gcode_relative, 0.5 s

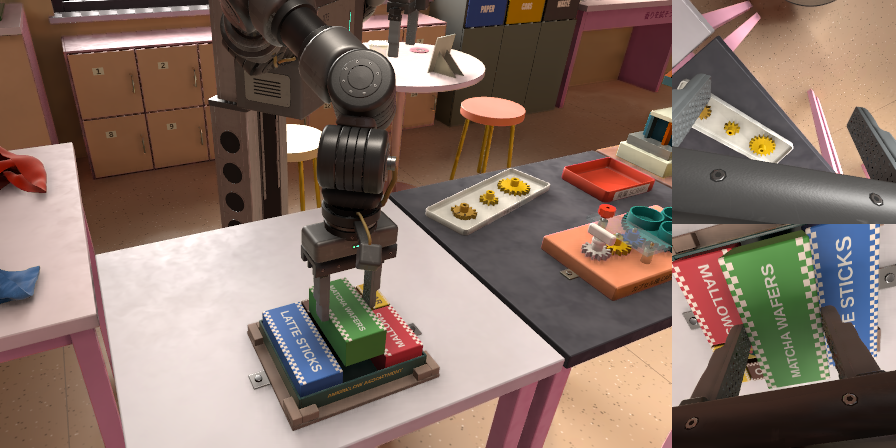R 459 -693 109, 0 0 -100, -65 -76 0, 58. L 312 -54 290, 0 0 -100, 0 100 0, 110. Camera 658 -1207 575, -33 78 -53, 91 40 3

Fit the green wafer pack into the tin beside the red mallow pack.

T1 G91 G1 X0.1 Y0.3 Z-30.3 A0.3 B0.1 C-0.2 S56.0
